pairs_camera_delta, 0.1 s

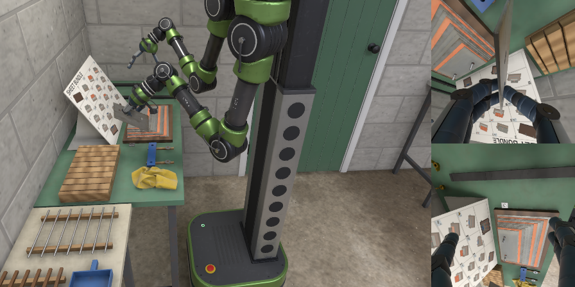R -359 -376 1594, -25 92 31, 95 16 27, 126, tips 0 -75 145, 12 74 147, -12 74 146. L -339 -124 1247, -53 44 72, -58 42 -69, 0, tips 0 6 144, 12 -6 146, -12 -6 146. Base. Camera 1583, 5 -83 -56

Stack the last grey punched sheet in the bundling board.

R: position x=+0 y=+0 z=+0 thumb thumb_x=+0 thumb_y=+0 thumb_z=+0 index index_x=+0 index_y=+1 index_z=-1 middle middle_x=+0 middle_y=+0 middle_z=+0 | L: position x=+8 y=-27 z=+49 rotation rx=-0.2 ry=+9.8 rz=+6.5 grip=+1 thumb thumb_x=+0 thumb_y=-29 thumb_z=-20 index index_x=+0 index_y=+27 index_z=-16 middle middle_x=+0 middle_y=+24 middle_z=-15 | base forward=+0 left=+0 turn_left=+0.0
